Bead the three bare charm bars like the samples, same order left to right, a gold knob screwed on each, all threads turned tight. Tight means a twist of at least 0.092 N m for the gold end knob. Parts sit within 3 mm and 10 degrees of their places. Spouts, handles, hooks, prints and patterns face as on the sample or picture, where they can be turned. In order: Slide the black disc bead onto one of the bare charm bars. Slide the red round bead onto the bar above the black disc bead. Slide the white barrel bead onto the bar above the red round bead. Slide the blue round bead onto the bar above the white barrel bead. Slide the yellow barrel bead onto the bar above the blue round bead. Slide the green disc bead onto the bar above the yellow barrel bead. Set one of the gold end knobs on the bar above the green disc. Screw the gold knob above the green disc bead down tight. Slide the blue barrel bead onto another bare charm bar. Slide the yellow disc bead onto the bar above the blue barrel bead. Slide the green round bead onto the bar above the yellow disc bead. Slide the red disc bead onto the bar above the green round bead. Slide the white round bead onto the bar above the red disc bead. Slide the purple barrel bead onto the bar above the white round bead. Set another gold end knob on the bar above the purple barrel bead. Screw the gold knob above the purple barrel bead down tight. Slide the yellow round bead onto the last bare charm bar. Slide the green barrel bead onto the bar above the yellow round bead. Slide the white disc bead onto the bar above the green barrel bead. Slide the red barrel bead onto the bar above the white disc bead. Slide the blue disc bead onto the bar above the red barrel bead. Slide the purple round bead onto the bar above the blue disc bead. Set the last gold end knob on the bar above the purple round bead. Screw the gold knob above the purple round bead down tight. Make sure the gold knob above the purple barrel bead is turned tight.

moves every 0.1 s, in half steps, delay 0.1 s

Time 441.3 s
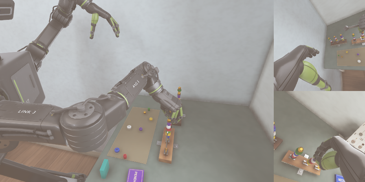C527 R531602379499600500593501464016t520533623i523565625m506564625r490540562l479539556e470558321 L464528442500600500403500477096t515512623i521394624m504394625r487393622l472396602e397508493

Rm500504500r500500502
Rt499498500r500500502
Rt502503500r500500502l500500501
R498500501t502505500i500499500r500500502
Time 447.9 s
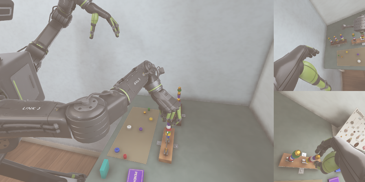C527 R530603378498600499581501442026t513527624i524568625m507567625r490542559l478541553e470558327 L464528442500600500403500477096t515512623i521394624m504394625r487393622l472396602e397508493

Ri500499500r500499503l500500502
Rm500499500r500500502l500500502
Rr500500502
hold
Rt501502500i500499500m500499500r500500503l501499502
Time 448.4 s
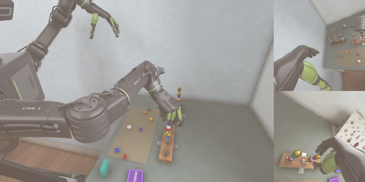C527 R530603378498600499581501442026t514526624i524567625m506567625r490540564l478540558e470558327 L464528442500600500403500477096t515512623i521394624m504394625r487393622l472396602e397508493

R500496500500496500500t501504499i500498499m500498499r500500502
R501494502501488497500t501511498i499495499m500495499r500500499l501500500
R501494502502464499500t500504499i500498499m500498499r499500500l500500501
R498498501500436500500t501508498i500496499m500496499r500500498l500500498
R497498499500422500500t500495501i501502501m500502501r500500501l500500501
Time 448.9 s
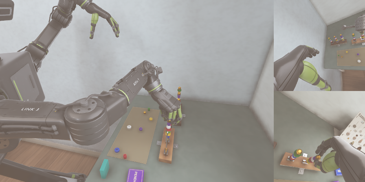C527 R530602379499600500591501459016t515533623i523564624m506564624r490540565l479539559e470559320 L464528442500600500403500477096t515512623i521394624m504394625r487393622l472396602e397508493

R499498496503418501500t499494501i500502501m500502501e487500432
R499498496503416501500t499492502
R497498499502414499500t500497501
R498496501502436499500
